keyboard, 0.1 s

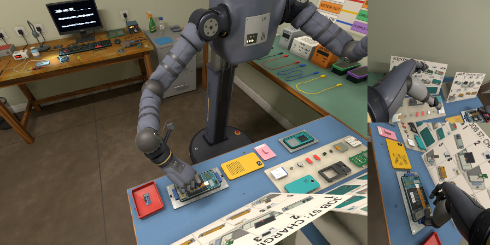R -26 618 340, -1 100 0, 90 0 -44, 18, tips 17 24 106, 17 70 108, 7 44 74, -10 40 66, -21 39 60. L 564 282 453, -74 56 -38, -49 -5 87, 96, tips 15 12 123, 21 -106 124, 4 -106 125, -13 -107 122, -28 -104 102. Base. Camera 680, -4 69 72, 100 5 0

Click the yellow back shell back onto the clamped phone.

R> d20 w9 e4
